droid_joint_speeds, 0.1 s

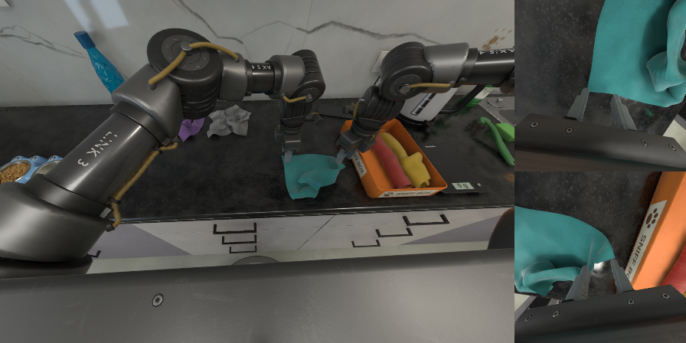R joints 111 45 -118 117 -73 8 135, 469 -319 62, 0 -1 -100, 42 -91 1, 38. L joints 100 -22 -109 60 -73 20 83, 511 -129 44, 0 -3 -100, -100 1 0, 40. Torso joints 687. Base. Head -3 56. Camera 121 -4 521, 56 -3 -83, -5 -100 0

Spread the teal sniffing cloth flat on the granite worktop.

[0.00, -0.01, 0.00, -0.01, 0.00, 0.00, 0.00, 0.65, -0.12, -0.08, -0.10, -0.16, 0.04, -0.02, -0.03, 0.63, 0.000, 0.000, 0.000, 0.00, 0.00, 0.00]
